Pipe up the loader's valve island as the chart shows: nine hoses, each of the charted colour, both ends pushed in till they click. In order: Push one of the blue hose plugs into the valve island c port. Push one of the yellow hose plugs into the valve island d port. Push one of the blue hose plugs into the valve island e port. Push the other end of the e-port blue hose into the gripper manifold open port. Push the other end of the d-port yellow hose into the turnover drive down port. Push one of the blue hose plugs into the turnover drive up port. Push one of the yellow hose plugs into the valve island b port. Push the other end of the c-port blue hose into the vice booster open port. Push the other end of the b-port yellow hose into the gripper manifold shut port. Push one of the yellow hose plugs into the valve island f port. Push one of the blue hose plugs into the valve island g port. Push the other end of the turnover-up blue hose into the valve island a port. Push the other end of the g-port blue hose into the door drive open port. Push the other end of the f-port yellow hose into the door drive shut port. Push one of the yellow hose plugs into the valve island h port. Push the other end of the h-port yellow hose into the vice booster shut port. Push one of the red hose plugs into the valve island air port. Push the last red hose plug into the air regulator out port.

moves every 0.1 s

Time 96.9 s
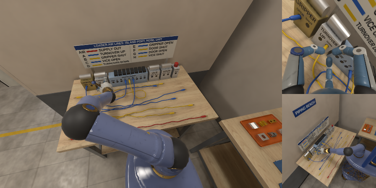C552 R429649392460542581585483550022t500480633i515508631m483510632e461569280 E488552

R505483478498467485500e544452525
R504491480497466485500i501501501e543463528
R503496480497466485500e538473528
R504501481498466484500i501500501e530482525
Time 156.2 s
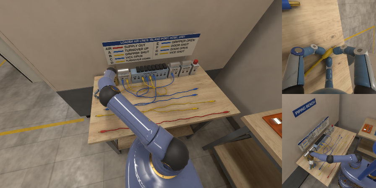C552 R418674376453584473421473555024t500480632i517510633m483510633e467593319 E488552

R500502500
R499505500t500503500i498499500m502499500
Rt500505500i496497500m504497500
hold
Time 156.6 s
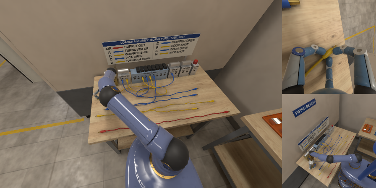C552 R418675377453584474421473555020t500483632i516509633m485510632e466594319 E488552

Rt500504500i496497500m503497500
Rt500499500i499500500m504497500
Rt500499500m500499500
R500502500t500503498i495497497m504497497
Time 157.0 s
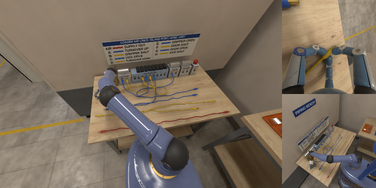C552 R418675377453584473421473555016t500484632i515508633m488508633e467594319 E488552

R500497500498500503500
R500490500496500507500
R501482501494500510500t500503498m504497497
R501479501494500511500t500504498m505496496
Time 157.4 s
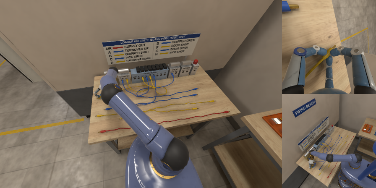C552 R418671376445578469424469557012t500485632i511506630m488508632e469592322 E488552

R501486500496500507500t500505498i498499500m506495496
Rt500505497m507494495
Rt500506496i497499499
Ri497498499m508493493
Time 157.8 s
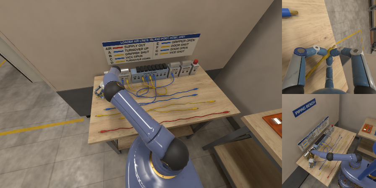C552 R418667376441573467426466558011t500486632i510506630m488508632e471591323 E488552

hold
Rt500507495i496498499m509491492
R502487497497503504500
R506465492492508510500t500509494i496498498m510490490
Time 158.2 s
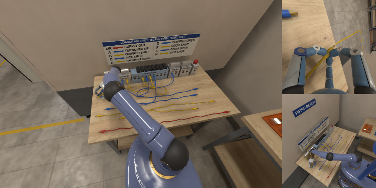C552 R418665376438571466428466560010t500486632i509505630m488508633e472589323 E488552

R511453489489514514500
R513456490488520514500t500510493i496497498m512489489
R515464493489523513500i496497498m513489488e511462484
R517471495489524512500t500511492i495497498m513488487
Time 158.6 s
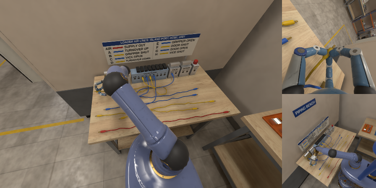C552 R423646372417551477456465582009t500486633i508504629m488508633e477572317 E488552

R519478497490525510500t500512491m513488486
R519484499492526508500m514487485
R519488501492527506500t500513490i494497498
R519493503492527504500e508478480
